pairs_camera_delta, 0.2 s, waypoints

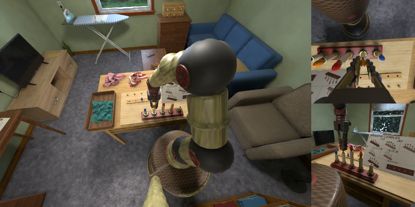R -13 18 848, -1 52 85, -99 11 -7, 19. Camera 925, 0 -52 -85

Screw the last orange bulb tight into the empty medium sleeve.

position x=+0 y=+3 z=+4 grip=-10
